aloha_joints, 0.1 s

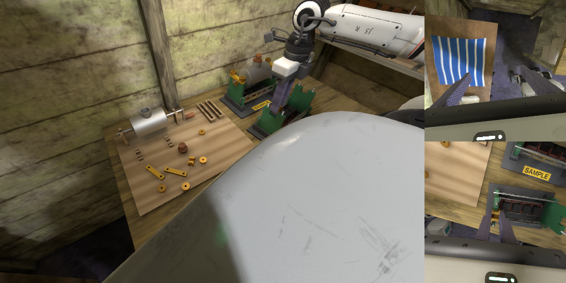R joints 81 105 -79 109 -87 91 9, 292 -542 154, 1 0 -100, -8 -100 0, 19. L joints -34 129 37 86 121 -89 18, 466 398 295, 0 0 -100, 0 -100 0, 128. Torso joints 385. Base. Head -46 50. Camera 124 -55 529, 45 -46 -77, -72 -70 0
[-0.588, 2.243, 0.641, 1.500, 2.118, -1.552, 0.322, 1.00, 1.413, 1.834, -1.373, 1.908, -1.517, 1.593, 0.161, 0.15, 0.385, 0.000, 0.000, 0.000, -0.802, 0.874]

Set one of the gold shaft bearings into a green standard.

[-0.587, 2.243, 0.641, 1.500, 2.118, -1.552, 0.322, 1.00, 1.412, 1.832, -1.374, 1.909, -1.518, 1.592, 0.157, 0.08, 0.385, 0.000, 0.000, 0.000, -0.802, 0.874]
